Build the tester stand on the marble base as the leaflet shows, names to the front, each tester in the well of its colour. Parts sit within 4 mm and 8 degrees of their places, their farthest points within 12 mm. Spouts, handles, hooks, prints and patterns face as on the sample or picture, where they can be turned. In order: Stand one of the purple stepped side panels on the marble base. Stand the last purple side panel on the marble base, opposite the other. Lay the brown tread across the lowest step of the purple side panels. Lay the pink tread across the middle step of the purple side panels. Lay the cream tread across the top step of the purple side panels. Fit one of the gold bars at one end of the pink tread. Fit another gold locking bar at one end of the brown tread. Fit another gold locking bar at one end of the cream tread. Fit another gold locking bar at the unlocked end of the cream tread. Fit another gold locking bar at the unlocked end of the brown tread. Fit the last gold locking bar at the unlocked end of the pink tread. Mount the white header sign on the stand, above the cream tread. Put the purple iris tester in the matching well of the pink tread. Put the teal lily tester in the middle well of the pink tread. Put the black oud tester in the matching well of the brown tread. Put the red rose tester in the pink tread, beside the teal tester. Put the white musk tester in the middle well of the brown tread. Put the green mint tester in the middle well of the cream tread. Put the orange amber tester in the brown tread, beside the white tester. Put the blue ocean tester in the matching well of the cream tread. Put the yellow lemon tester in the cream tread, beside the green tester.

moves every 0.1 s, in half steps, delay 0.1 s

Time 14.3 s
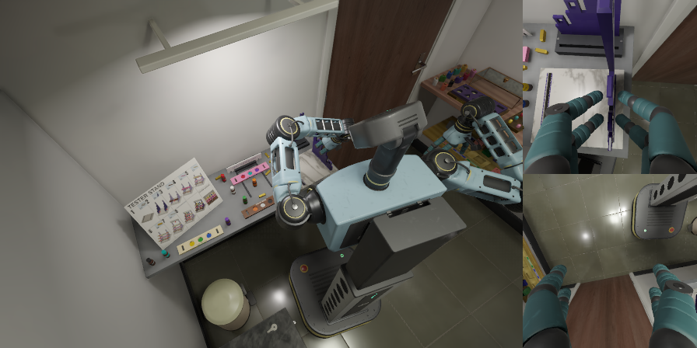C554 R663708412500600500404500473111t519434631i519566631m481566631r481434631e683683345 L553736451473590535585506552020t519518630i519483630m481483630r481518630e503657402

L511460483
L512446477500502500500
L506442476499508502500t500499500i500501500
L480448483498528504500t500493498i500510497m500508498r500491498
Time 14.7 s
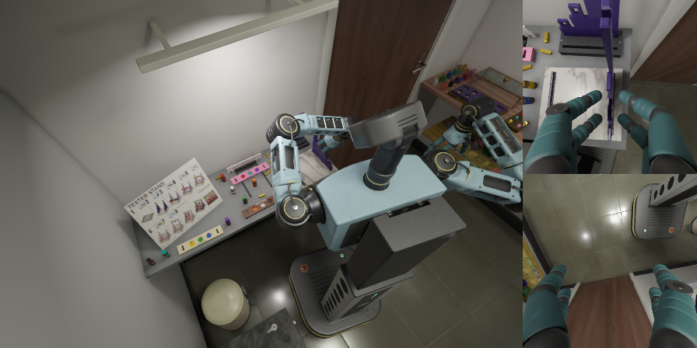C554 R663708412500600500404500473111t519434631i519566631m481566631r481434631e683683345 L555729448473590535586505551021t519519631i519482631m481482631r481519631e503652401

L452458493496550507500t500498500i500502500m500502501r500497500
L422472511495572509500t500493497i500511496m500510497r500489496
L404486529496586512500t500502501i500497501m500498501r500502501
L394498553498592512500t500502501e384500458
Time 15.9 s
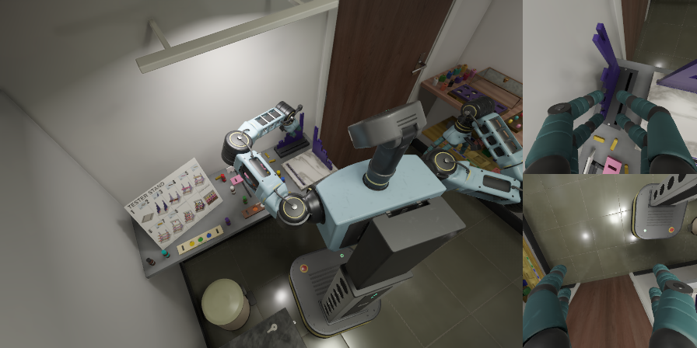C554 R663708412500600500404500473111t519434631i519566631m481566631r481434631e683683344 L515723476520587544562524425016t519516631i519484631m481484631r481516631e464660388

hold
L498498499
hold
hold
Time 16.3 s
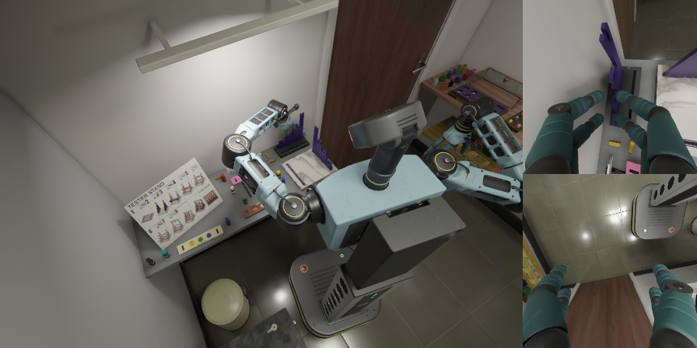C554 R663708412500600500404500473111t519434631i519566631m481566631r481434631e683683344 L513723478523587544555526420016t519516631i519484631m481484631r481516631e464661388

L504516509
L509534518
L514548521
L516552517
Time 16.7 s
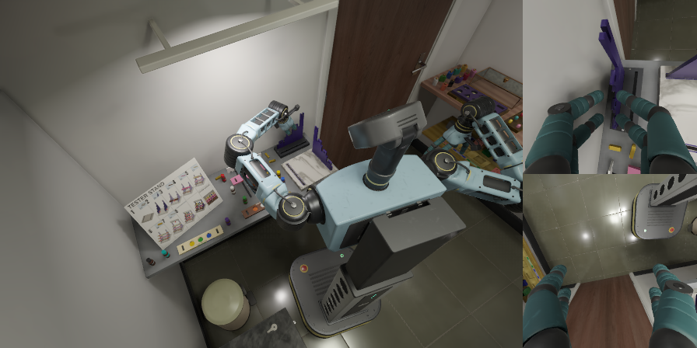C554 R663708412500600500404500474111t519434631i519566631m481566631r481434631e683683344 L515728481523587543555525420016t519516631i519484631m481484631r481516631e467664390

L519548512
L516542508
L510526503
hold
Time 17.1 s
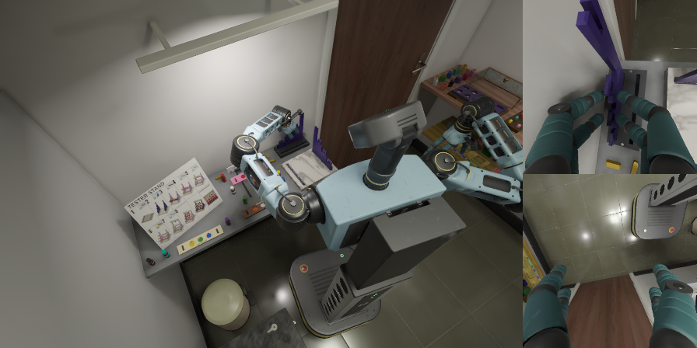C554 R663708412500600500404500473111t519434631i519566631m481566631r481434631e683683344 L518736483523587544555525420016t519516631i519484631m481484631r481516631e471668393

hold
L499500497t500495500i500505500m500505500r500495500
hold
Lt500495500i500505500m500505500r500495500
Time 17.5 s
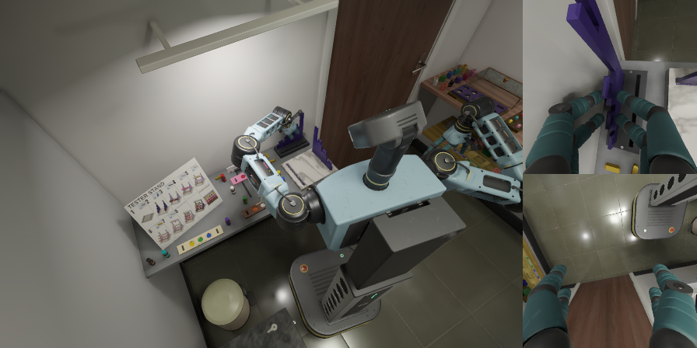C554 R663708412500600500404500473111t519434631i519566631m481566631r481434631e683683344 L518736483523587544555526420009t519513631i519487631m481487631r481513631e471668393

Lt500495500i500505500m500505500r500495500
Lt500495500i500505500m500505500r500495500
Lt500500499i500501500m500505500r500495500
Lt500493497i500510496m500509496r500491496
Lt500481490i500528483m500526484r500474484
